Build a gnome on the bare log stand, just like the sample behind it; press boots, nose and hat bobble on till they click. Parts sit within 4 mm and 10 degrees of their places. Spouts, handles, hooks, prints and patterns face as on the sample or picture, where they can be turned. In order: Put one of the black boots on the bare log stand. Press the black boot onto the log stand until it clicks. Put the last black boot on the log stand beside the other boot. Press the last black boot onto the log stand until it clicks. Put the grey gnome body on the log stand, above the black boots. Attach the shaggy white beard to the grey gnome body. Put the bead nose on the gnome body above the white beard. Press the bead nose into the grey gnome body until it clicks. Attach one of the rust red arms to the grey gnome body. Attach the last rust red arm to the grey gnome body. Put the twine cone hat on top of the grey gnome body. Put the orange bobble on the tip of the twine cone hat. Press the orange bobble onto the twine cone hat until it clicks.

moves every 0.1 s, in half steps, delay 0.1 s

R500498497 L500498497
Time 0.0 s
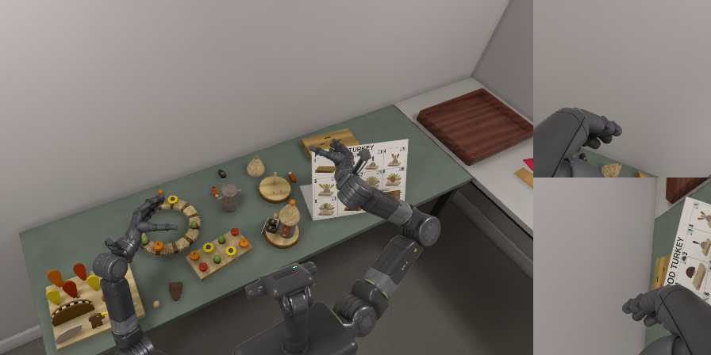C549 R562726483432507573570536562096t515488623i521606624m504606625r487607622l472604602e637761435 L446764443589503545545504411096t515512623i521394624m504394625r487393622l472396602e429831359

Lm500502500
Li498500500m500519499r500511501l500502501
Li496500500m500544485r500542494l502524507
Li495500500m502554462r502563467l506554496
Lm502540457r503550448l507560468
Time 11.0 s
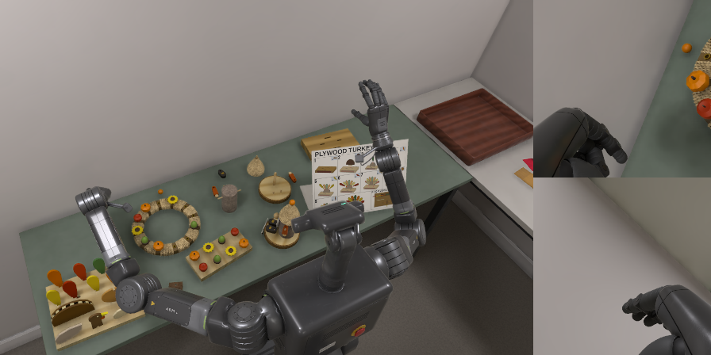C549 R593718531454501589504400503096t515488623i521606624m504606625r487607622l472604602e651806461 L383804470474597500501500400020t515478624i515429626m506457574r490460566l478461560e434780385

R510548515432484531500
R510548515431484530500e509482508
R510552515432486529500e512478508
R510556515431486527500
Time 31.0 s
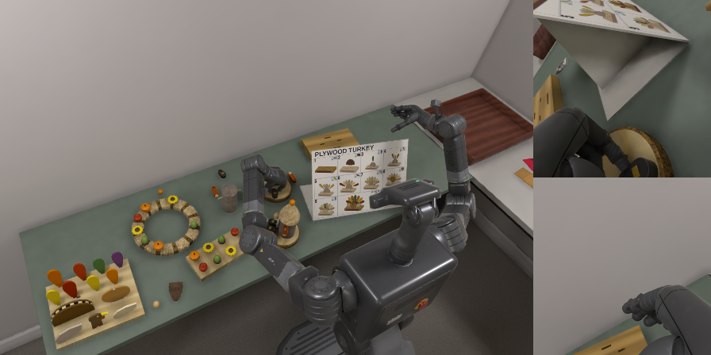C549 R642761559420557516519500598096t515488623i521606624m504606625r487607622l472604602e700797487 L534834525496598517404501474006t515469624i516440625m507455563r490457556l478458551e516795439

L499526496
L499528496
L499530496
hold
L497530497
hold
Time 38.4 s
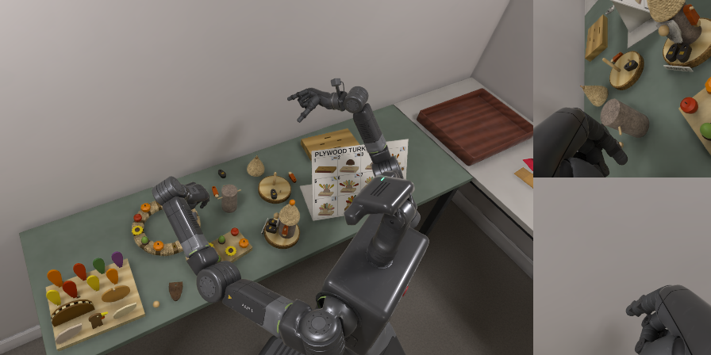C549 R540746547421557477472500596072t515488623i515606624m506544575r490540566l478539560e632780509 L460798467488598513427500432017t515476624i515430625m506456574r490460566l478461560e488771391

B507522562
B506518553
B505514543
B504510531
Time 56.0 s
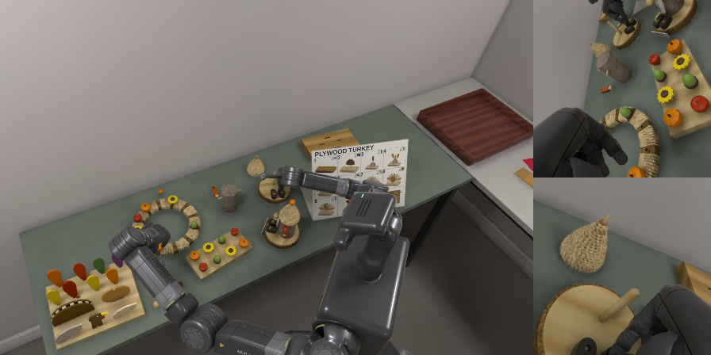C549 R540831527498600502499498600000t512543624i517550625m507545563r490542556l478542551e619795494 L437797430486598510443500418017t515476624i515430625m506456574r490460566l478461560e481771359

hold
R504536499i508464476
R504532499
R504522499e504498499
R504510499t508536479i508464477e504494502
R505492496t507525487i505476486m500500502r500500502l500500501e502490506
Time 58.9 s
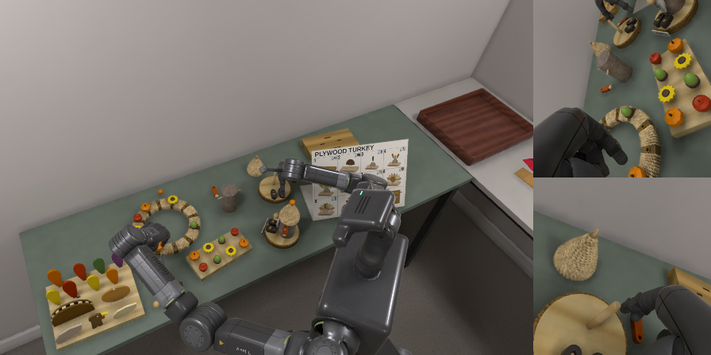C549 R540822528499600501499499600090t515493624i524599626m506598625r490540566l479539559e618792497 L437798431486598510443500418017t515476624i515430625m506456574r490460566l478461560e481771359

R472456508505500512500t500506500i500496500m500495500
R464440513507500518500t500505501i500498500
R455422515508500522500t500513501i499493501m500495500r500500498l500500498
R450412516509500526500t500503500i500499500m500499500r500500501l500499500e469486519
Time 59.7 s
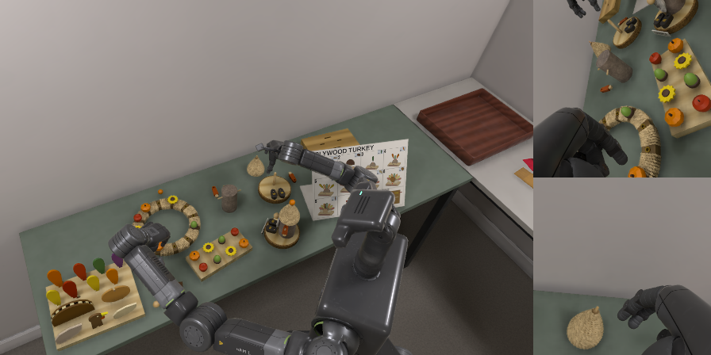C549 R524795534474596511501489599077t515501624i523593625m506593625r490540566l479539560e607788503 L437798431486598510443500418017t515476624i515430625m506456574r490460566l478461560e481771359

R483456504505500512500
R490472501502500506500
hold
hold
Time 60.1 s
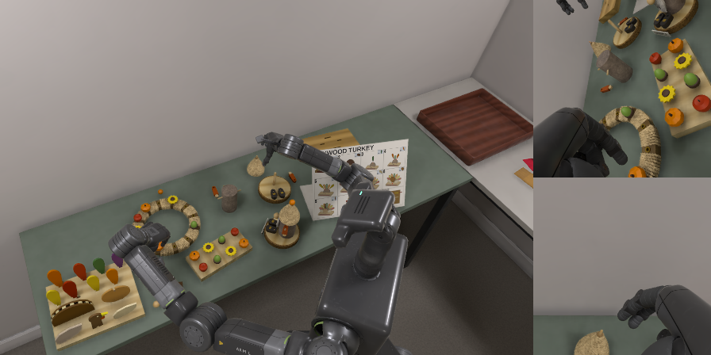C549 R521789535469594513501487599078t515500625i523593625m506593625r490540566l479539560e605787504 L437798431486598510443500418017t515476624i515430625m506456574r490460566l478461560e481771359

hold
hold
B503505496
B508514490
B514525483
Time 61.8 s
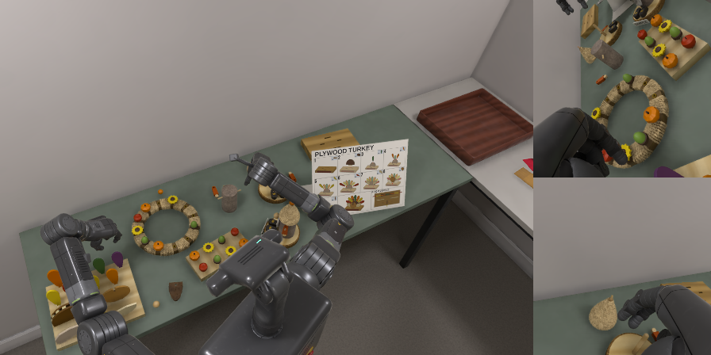C549 R508789508474594522532487594078t515500625i523593625m506593625r490540566l479539560e579787452 L396798435490598514420501439017t515476624i515430625m506456574r490460566l478461560e416771353

B512520485
B506510494
B502507496
B502512492
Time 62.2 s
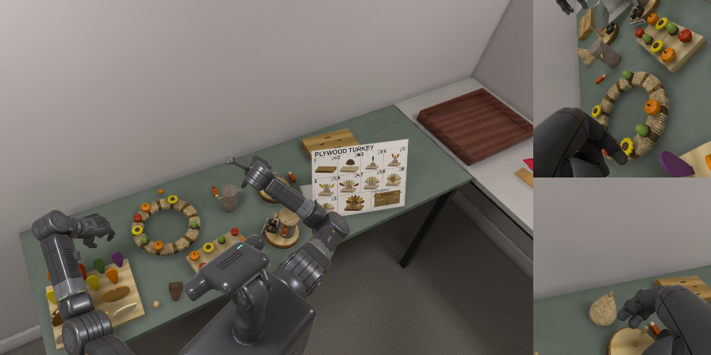C549 R507789505474594523534487593078t515500625i523593625m506593625r490540566l479539560e576787448 L392798436490598514419500442017t515476624i515430625m506456574r490460566l478461560e410771353

B505523484
B507536477
B509546471
B512555466
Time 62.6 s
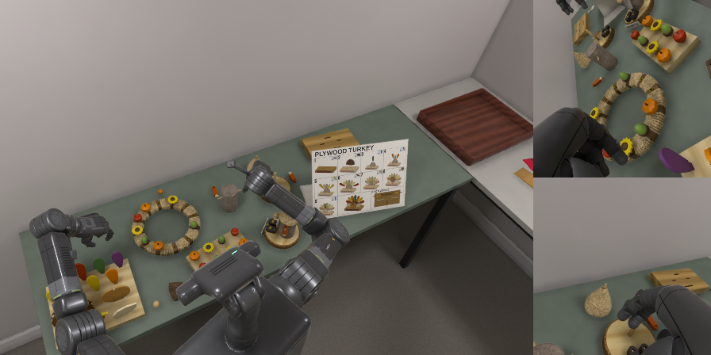C549 R508790499475594524539487591078t515500625i523593625m506593625r490540566l479539560e573787440 L390797435490598515416500446017t515476624i515430625m506456574r490460566l478461560e404771352

R499496496500500500500 B514561462
B514564459
B514566457
B514565457
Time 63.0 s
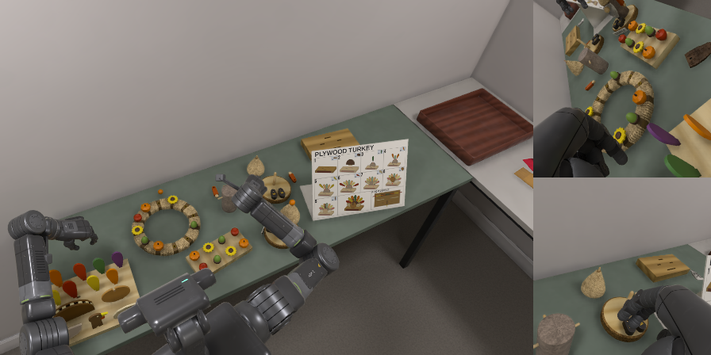C549 R503789480479594527551487585078t515500625i523593625m506593625r490540566l479539560e559787411 L377798432493598516410500457017t515476624i515430625m506456574r490460566l478461560e380771348

B514564459
R499498498 B513559462
B512553466
B510544471
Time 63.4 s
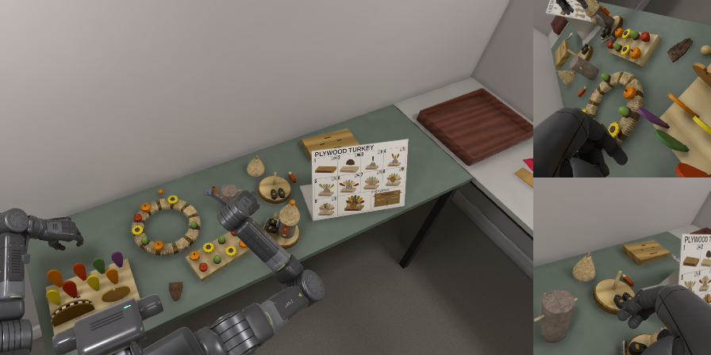C549 R498789466482594529559487580078t515500625i523593625m506593625r490540566l479539560e549787394 L368798431495598517406500467017t515476624i515430625m506456574r490460566l478461560e364771347

B507535477
B504524484
B502513492
hold
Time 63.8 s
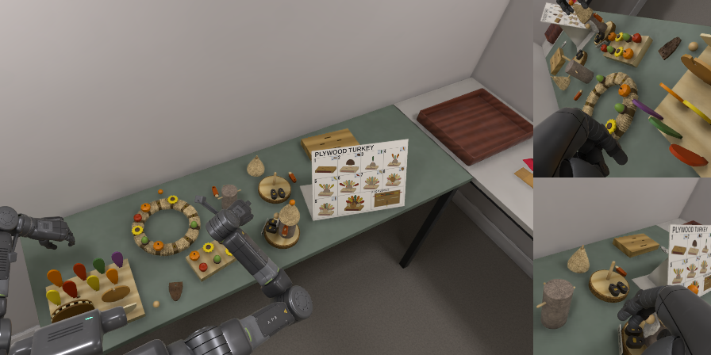C549 R494789458484594530564487576078t515500625i523593625m506593625r490540566l479539560e540788381 L363798431496598517404501473017t515476624i515430625m506456574r490460566l478461560e352771348

hold
hold
hold
hold
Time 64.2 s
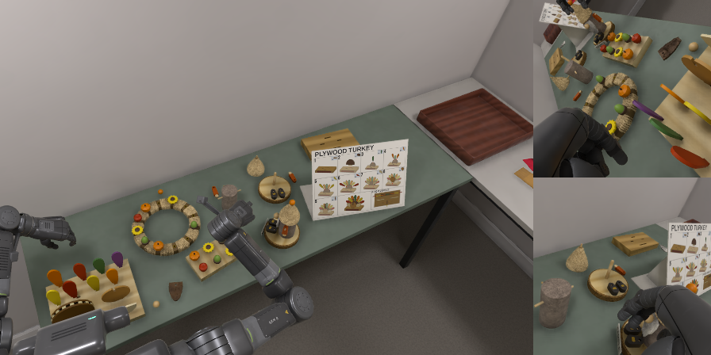C549 R495790459483594530564487576078t515500625i523593625m506593625r490540566l479539560e540787381 L364798432495598517404500473017t515476624i515430625m506456574r490460566l478461560e352771348

hold
hold
hold
hold
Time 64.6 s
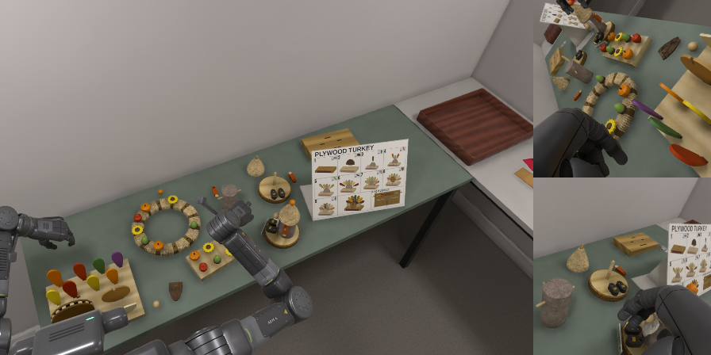C549 R494789458483594530564487576078t515500625i523593625m506593625r490540566l479539560e539787381 L363798431495598517404500473017t515476624i515430625m506456574r490460566l478461560e352771348

R498500504501504502500
R495502512503508503500
R492508525507516505500
R490514537508522506500 L497498497
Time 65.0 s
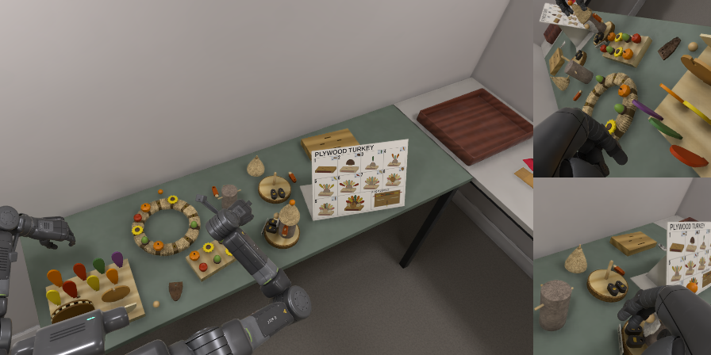C549 R494790460483593532567487573078t515500625i523593625m506593625r490540566l479539560e538788382 L364798431495598517404500473017t515476624i515430625m506456574r490460566l478461560e352771348

R487518553511530509500
R484522561512534511500
R482524568513538512500
R482524568513538512500
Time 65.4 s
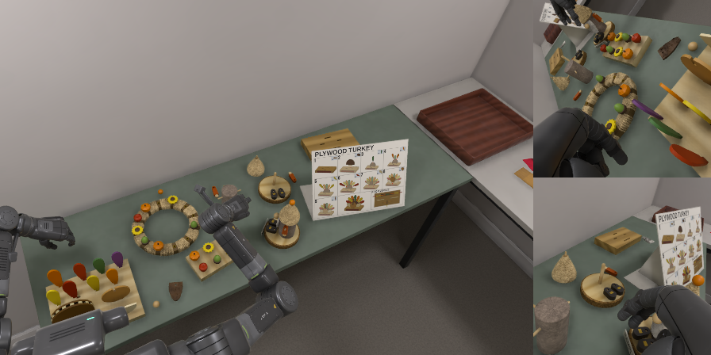C549 R492794471485590541581487558078t515500625i523593625m506593625r490540566l479539560e530792387 L363798432495598517404500473017t515476624i515430625m506456574r490460566l478461560e352771348

R483520570513540512500
R485520568515540511500
R483520570516540513500e422498535
R483522570516540513500e422490535
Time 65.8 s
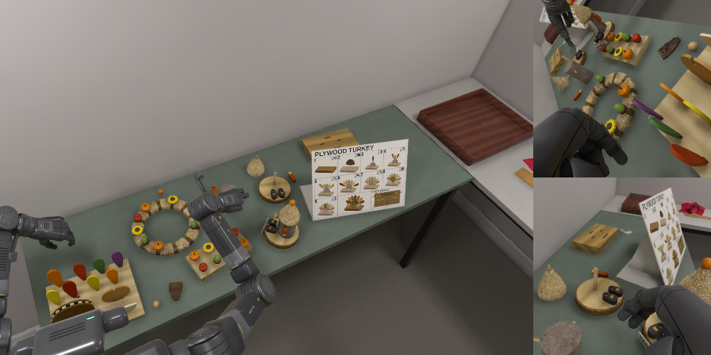C549 R490799486490585552594490534078t515500625i523593625m506593625r490540566l479539560e515795394 L363798432495598517404500473017t515476624i515430625m506456574r490460566l478461560e352771348

R483520570514538514500
R483522567513538512500
R484524558512532511500
R486524546509526508500
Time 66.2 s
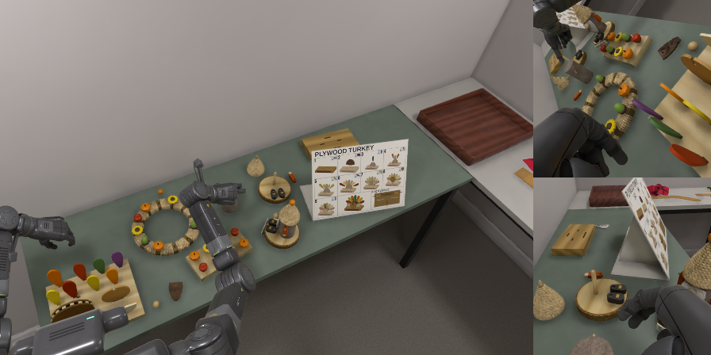C549 R487804501498579562600497506078t515500625i523593625m506593625r490540566l479539560e495791402 L363798432495598517404500473017t515476624i515430625m506456574r490460566l478461560e352771348

R492520531507516505500
R496514517505510503500
R498508507
hold
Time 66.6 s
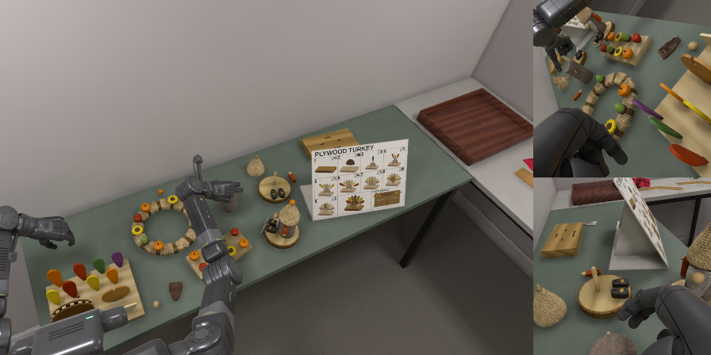C549 R486807506502577564600500498078t515500625i523593625m506593625r490540566l479539560e490788404 L363798432495598517404500473017t515476624i515430625m506456574r490460566l478461560e352771348

hold
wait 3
R502494496
hold
hold
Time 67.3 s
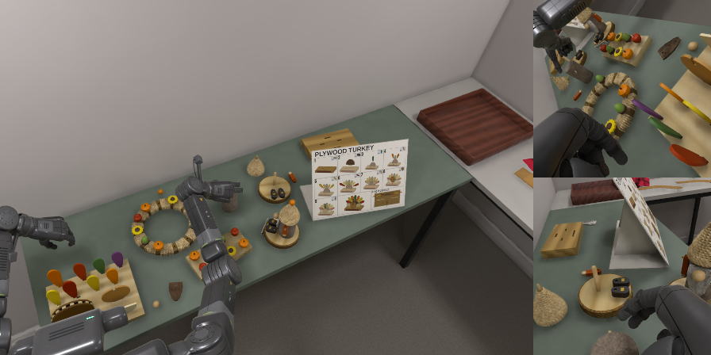C549 R486808507502576564600500498078t515500625i523593625m506593625r490540566l479539560e489788405 L363798432495598517404500473017t515476624i515430625m506456574r490460566l478461560e352771348

hold
R503502497
R509510498
R513520500500502500500
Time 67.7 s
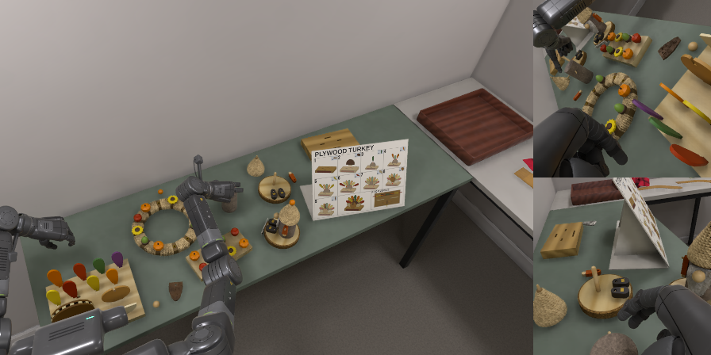C549 R486808507502576564600500497078t515500625i523593625m506593625r490540566l479539560e490788404 L363798432495598517404500473017t515476624i515430625m506456574r490460566l478461560e352771348

R514526501
R513532502
R513536502
R507534505
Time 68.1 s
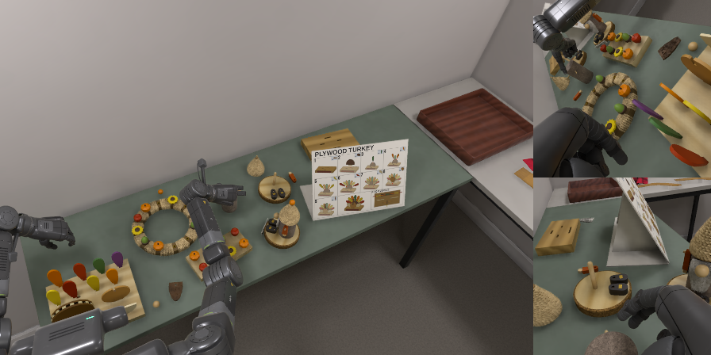C549 R489814507502576564600500497078t515500625i523593625m506593625r490540566l479539560e490789404 L363798432495598517404500473017t515476624i515430625m506456574r490460566l478461560e352771348

R502532506500500500500
R498526504
R500522503
R500514500
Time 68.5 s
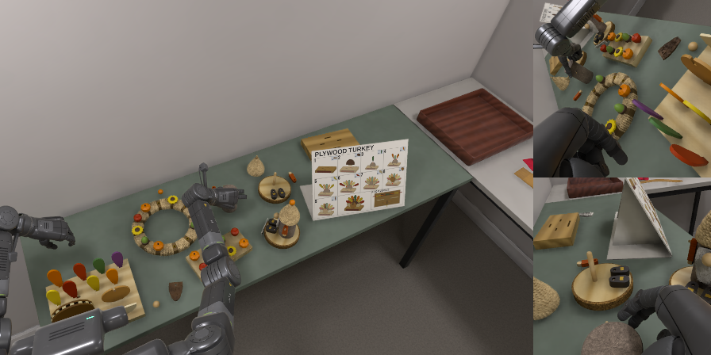C549 R490820509502577564600500497078t515500625i523593625m506593625r490540566l479539560e489789404 L363798432495598517404500473017t515476624i515430625m506456574r490460566l478461560e352771348

R500508500
R499502498
hold
hold
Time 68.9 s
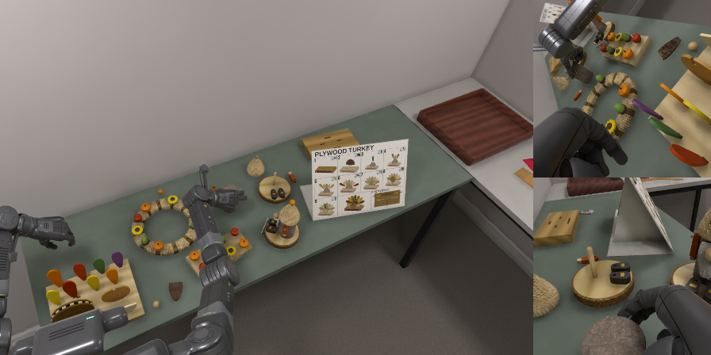C549 R490823509502577564600500497078t515500625i523593625m506593625r490540566l479539560e488789404 L363798432495598517404500473017t515476624i515430625m506456574r490460566l478461560e352771348

Rt500502500i500495501m500497500
Rt500504500i500493501m500495500
Rt500504500i500494500m500495500
Rt500504500i500496500m500495500
Rt500504500i500496500m500495500
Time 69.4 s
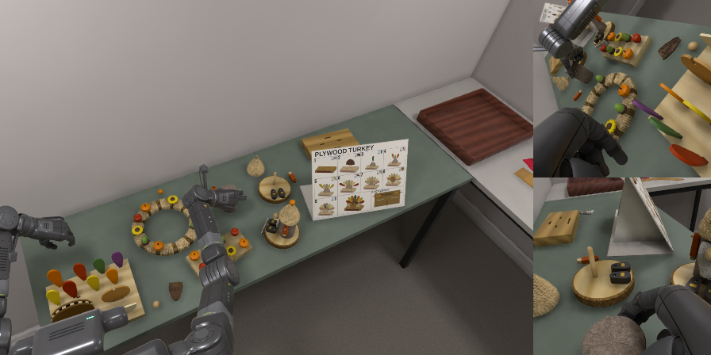C549 R490823509502577564600500497069t515504625i523587626m506589625r490540566l479539560e488789404 L363798432495598517404500473017t515476624i515430625m506456574r490460566l478461560e352771348

Rt500504500i500495500m500495500
Rt500504500m500495500
Rt500504500i500495500m500495500
Rt500504500i500495500m500495500
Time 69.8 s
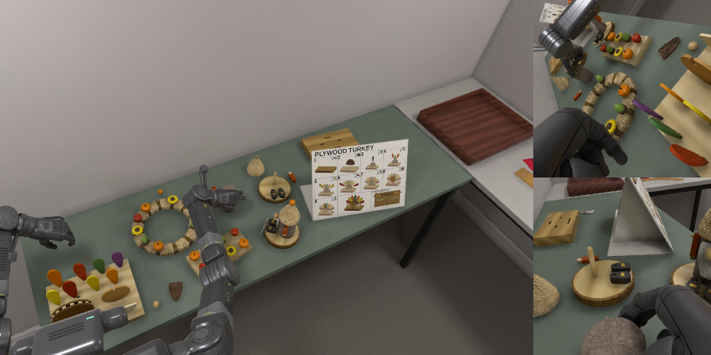C549 R490823509502577564600500497059t515508625i523582625m506583625r490540566l479539560e488789404 L363798432495598517404500473017t515476624i515430625m506456574r490460566l478461560e352771348

Rt500499500i500501500m500495500
Rt500507500i500498500m500498500r500500499l500500499
Rt501516499i500494500m500495499r500500497l500500497
Rt501523498i499490499m500492498l501500497
Rr500500497
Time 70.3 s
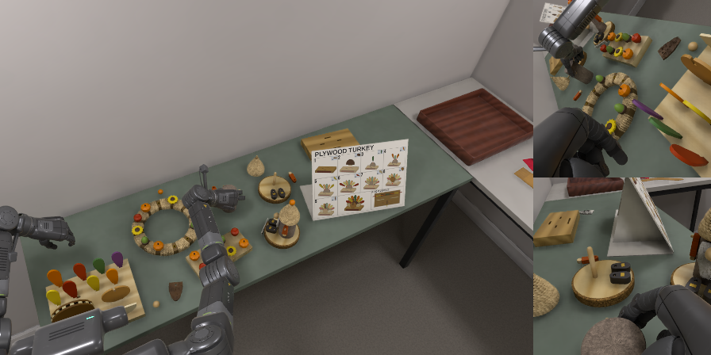C549 R490823509502577564600500497055t515510625i524580626m506580626r490540564l478539558e488789404 L363798432495598517404500473017t515476624i515430625m506456574r490460566l478461560e352771348

Rt501522497i499488498m500488497r500500497l501501498
Rt501521497r500500497l501500498
Rr500500497l500500498
Rr500500497l500500498
R500490497
R500478497t502522497r500501498l500501498
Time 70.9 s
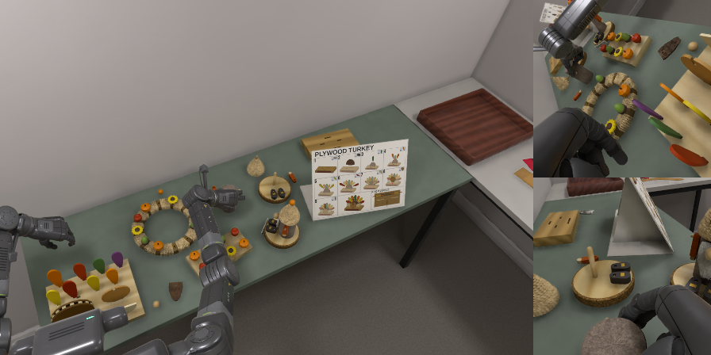C549 R490823509502577564600500497054t515510624i524579625m506579625r491540559l479540554e488789404 L363798432495598517404500473017t515476624i515430625m506456574r490460566l478461560e352771348

R500456497
R499430496
R499406496r499501499l500501499
R500386497e508464519
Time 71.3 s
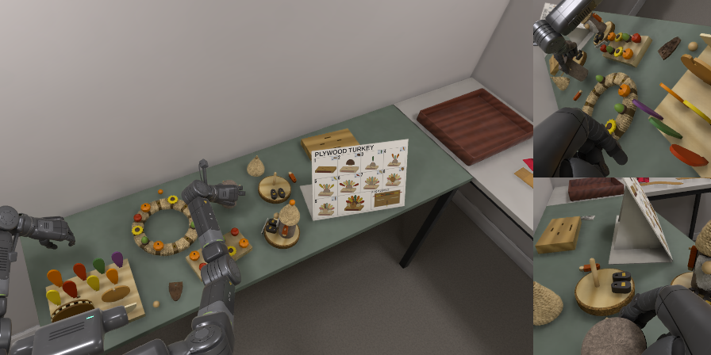C549 R490814509502577564600500497054t515510624i524579625m506579625r491541558l479541552e489788404 L363798432495598517404500473017t515476624i515430625m506456574r490460566l478461560e352771348

R500376497e505454525
R499374498r500501499l500500499e501448526
R499380498
R500392497
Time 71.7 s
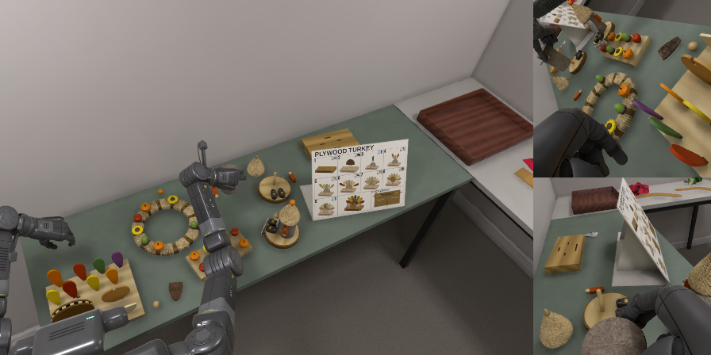C549 R490791509502577564600500497054t515510624i524579625m506579625r490542557l478542551e490780408 L363798432495598517404500473017t515476624i515430625m506456574r490460566l478461560e352771348

R500414497
R500438497
R499462498
R497482497
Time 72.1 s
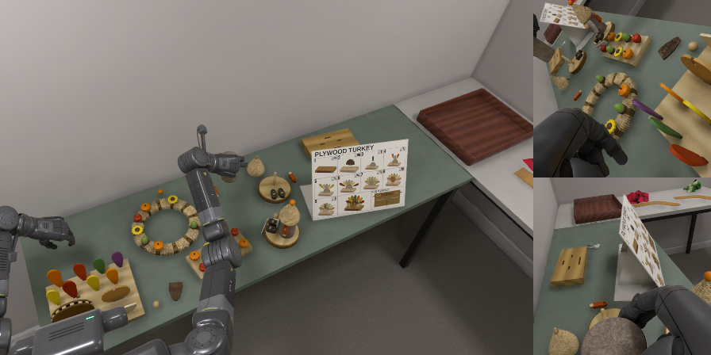C549 R490776510502577564600500497054t515510624i524579625m506579625r490542556l478541551e489773411 L363798432495598517404500473017t515476624i515430625m506456574r490460566l478461560e352771348

hold
hold
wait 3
B500497500
B501492500
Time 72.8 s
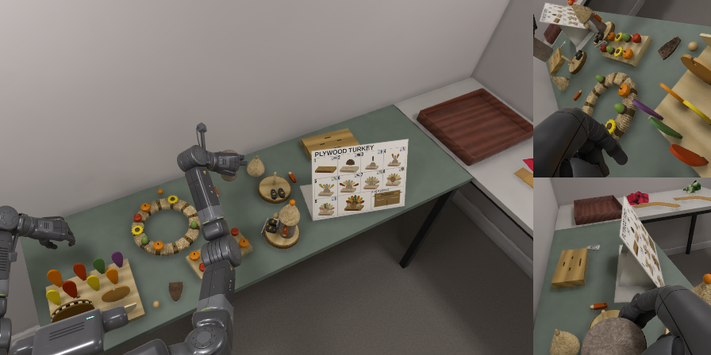C549 R490775510502577564600500497054t515510624i524579625m506579625r490542556l478541551e489772412 L363798432495598517404500473017t515476624i515430625m506456574r490460566l478461560e352771348

B502486500
B502481500
B503475500
B503469500
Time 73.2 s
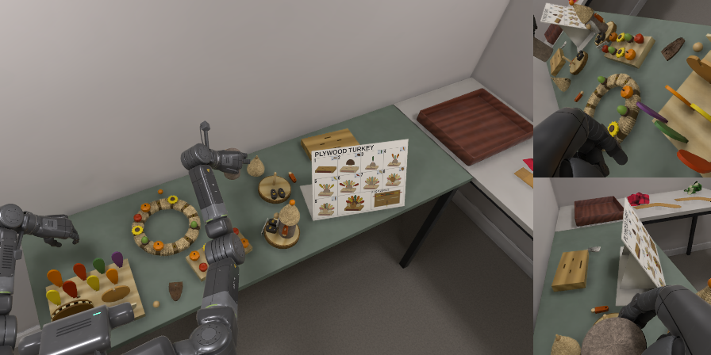C549 R494775513502577564600500497054t515510624i524579625m506579625r490542556l478541551e495771416 L368798435496598517404500473017t515476624i515430625m506456574r490460566l478461560e358771352

B504465500
B504460500
B505455499
B506451499
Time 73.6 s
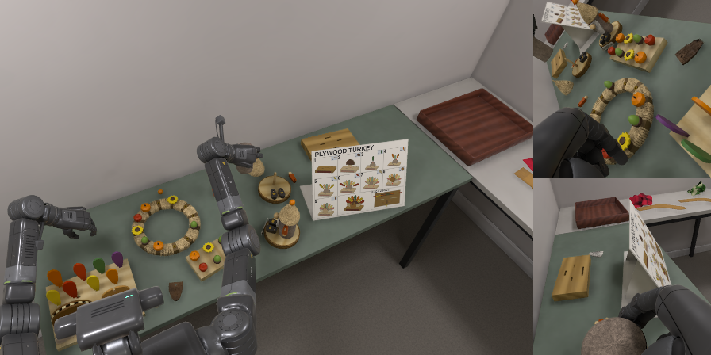C549 R505775521502577564600500497054t515510624i524579625m506579625r490542556l478541551e504771423 L379798443496598517404500473017t515476624i515430625m506456574r490460566l478461560e368771359

B506448499
R502498499 B506445500
B507441500
B507439500
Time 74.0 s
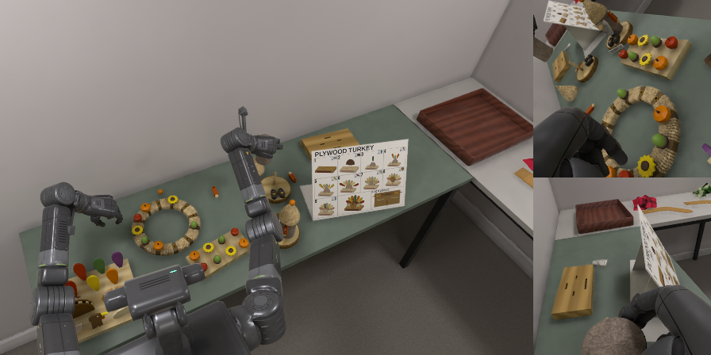C549 R526775535502577564600500496054t515510624i524579625m506579625r490542556l478541551e527771439 L400798458496598517404500473017t515476624i515430625m506456574r490460566l478461560e390771376

B507436499
B507436499
B508434500
B508433500
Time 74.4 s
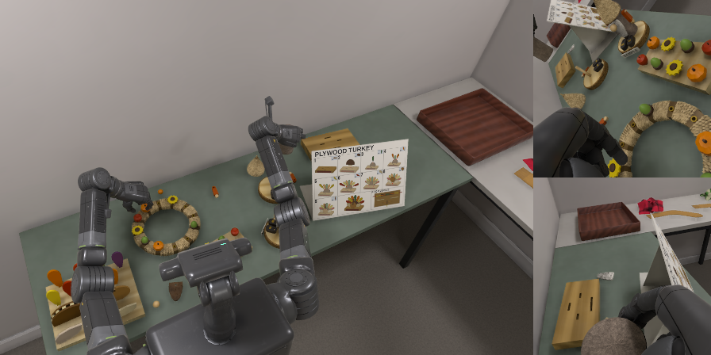C549 R546775549502577564600500496054t515510624i524579625m506579625r490542556l478541551e544771451 L419798471495598517404500473017t515476624i515430625m506456574r490460566l478461560e407771388

B507433500
B507434499
B507435500
B507437499
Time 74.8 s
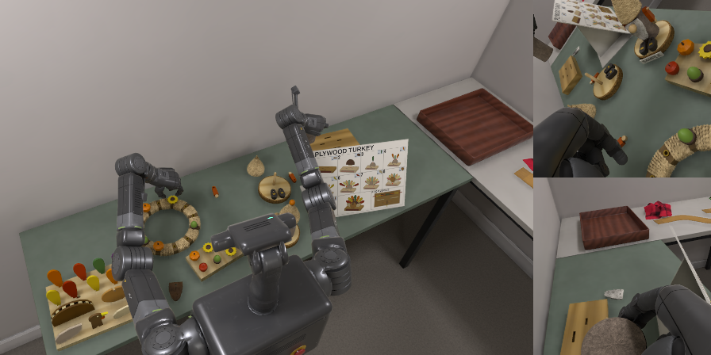C549 R569775566502577564600500496054t515510624i524579625m506579625r490542556l478541551e567771468 L442798488495598517404500473017t515476624i515430625m506456574r490460566l478461560e430771404

B507439500
B507441500
B506443500
B506447499
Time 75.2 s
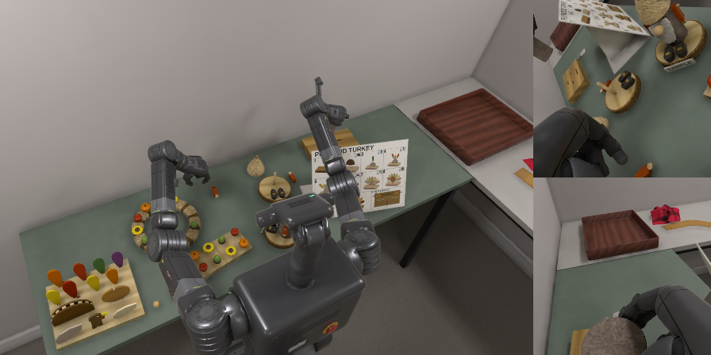C549 R590775580502577564600500496054t515510624i524579625m506579625r490542556l478541551e588772483 L463798503496598517404500473017t515476624i515430625m506456574r490460566l478461560e451771419

B506451499
B505456500
B504460500
B504464500
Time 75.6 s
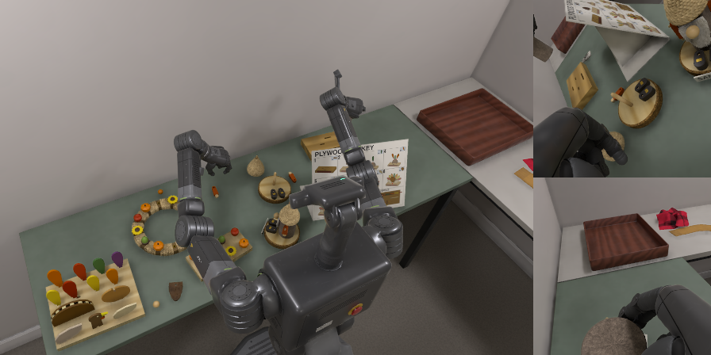C549 R608775593502577564600500496054t515510624i524579625m506579625r490542556l478541551e606772495 L481798516495598517404500473017t515476624i515430625m506456574r490460566l478461560e468771431

B504469500
B503475500
B502481499
B501486499
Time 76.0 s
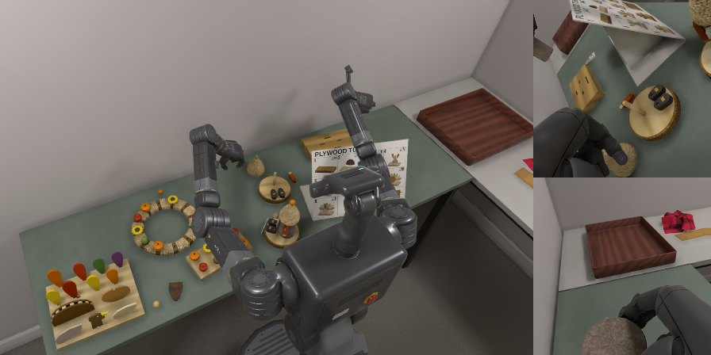C549 R619775601502577564600500496054t515510624i524579625m506579625r490542556l478541551e617772503 L492798523495598517404500473017t515476624i515430625m506456574r490460566l478461560e479772439

B501491500
hold
hold
hold
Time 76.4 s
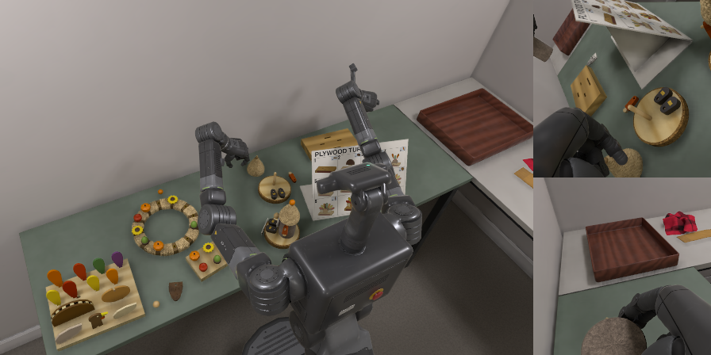C549 R622775603503577564600500496054t515510624i524579625m506579625r490542556l478541551e620772505 L495798526495598517404500473017t515476624i515430625m506456574r490460566l478461560e483772442

hold
hold
L504500499497496497500t500502500i500498500
L506502500495492494500t500506500i500494500
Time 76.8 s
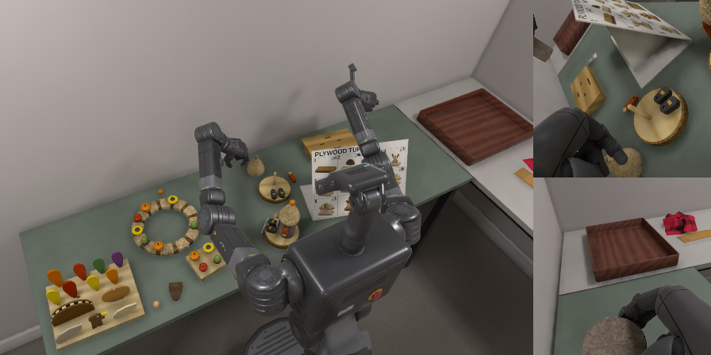C549 R622775603503577564600500496054t515510624i524579625m506579625r490542556l478541551e620771505 L495798525496598517404500473017t515476624i515430625m506456574r490460566l478461560e483771442

L511504504491484487500
R496496495 L518508506487476479500
L526512509482468473500
Rt503522497r500501499 L532518512477460467500e511502504
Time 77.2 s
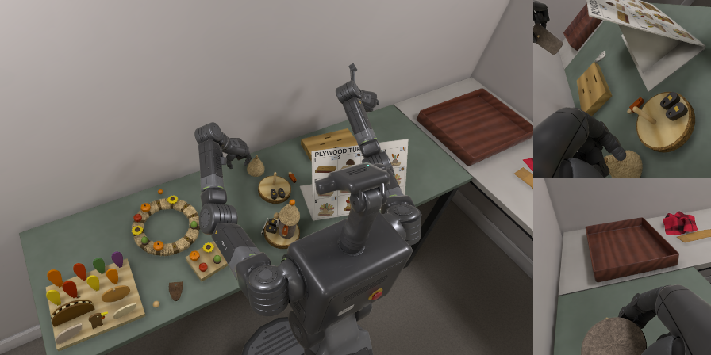C549 R622775603503577564600500496054t515510624i524579625m506579625r490542556l478541551e620771505 L498799527502599511407506464026t514482624i515425625m506456574r490460566l478461560e484771443

L536518517473454462500e510502502
L536520517473450460500e503512497
L537520516472450458500e506522495
L536520514472450458500
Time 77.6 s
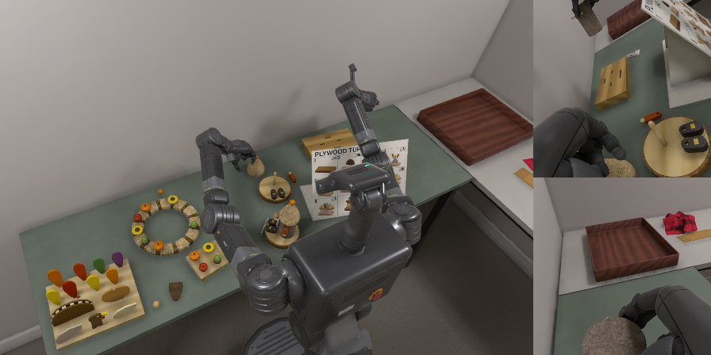C549 R622775603503577564600500496054t517510624i524579625m506579625r490543556l478542551e620771505 L505803529524597498424517437026t514482624i515424625m506456574r490460566l478461560e486773443

L536520514472450458500
L536520514472450458500e506542482
L537520513472450458500
Rt500522497m500490498 L536520511472448458500
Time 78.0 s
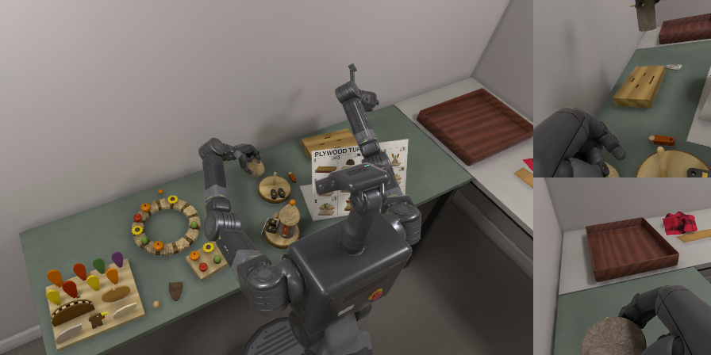C549 R622775603503577564600500496054t517510625i524579625m506579625r490543556l478542551e620772505 L514807533554584492459519411026t514482624i515424625m506456574r490460566l478461560e487782439

L536522511473450460500
L535524510475454461500
L533522508478462468500
L531522505484470475500e513532481
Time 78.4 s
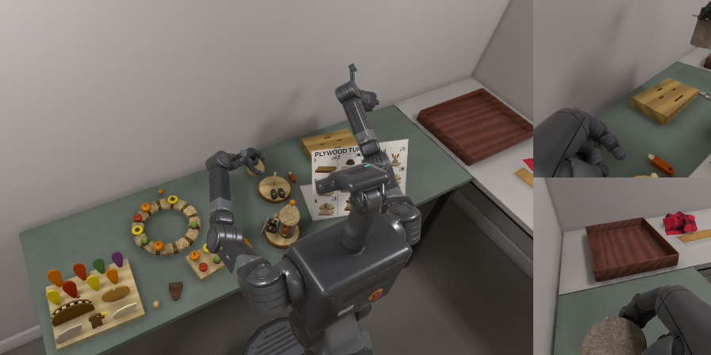C549 R622775603503577564600500496054t516510624i524579625m506579625r490543556l478542551e620772505 L521811536573568499489509401026t514482624i515424625m506456574r490460566l478461560e490791436

L524518503489480483500e504518486
L516514500492486488500e499510493
hold
hold
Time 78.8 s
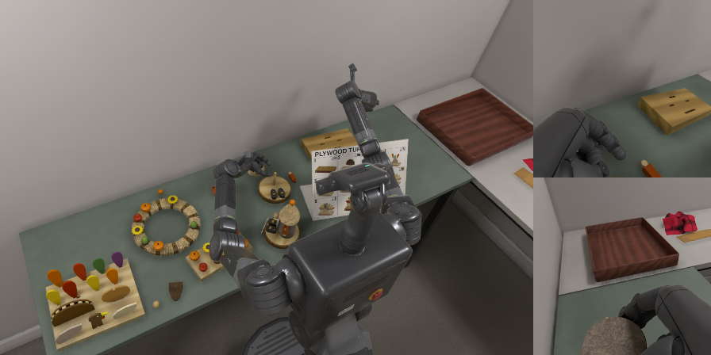C549 R622775603503577564600500496054t516510624i524579625m506579625r490543556l478542551e620771505 L527814537582557505507500400026t514482624i515424625m506456574r490460566l478461560e491796432

L500498497
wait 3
L500502497
L503508497
L509516498
